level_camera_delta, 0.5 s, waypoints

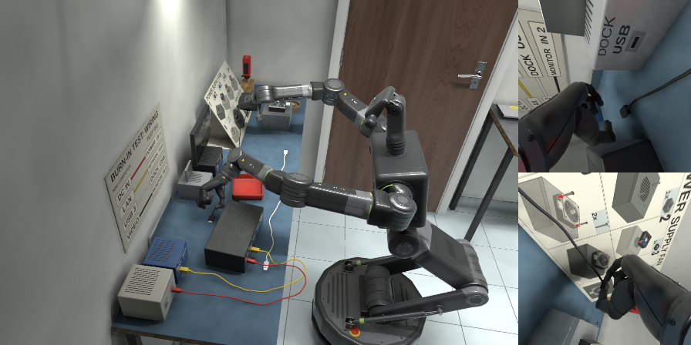R -32 993 1757, 14 73 67, -98 1 19, 8, tips 17 31 106, 18 62 108, 6 46 62, -10 43 55, -22 42 51. L -163 1061 1109, -1 73 -68, 100 0 -2, 20, tips 17 -23 106, 17 -71 108, 7 -44 74, -10 -40 66, -21 -39 60. Base. Camera 1112, 1 62 78, 100 -2 0

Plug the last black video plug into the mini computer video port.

R500500500500500500492t500510495i502490494m500500500r500500500l500500500 L505549499500497500501t500500500i500500500m500500500r500500500l500500500 B500500500
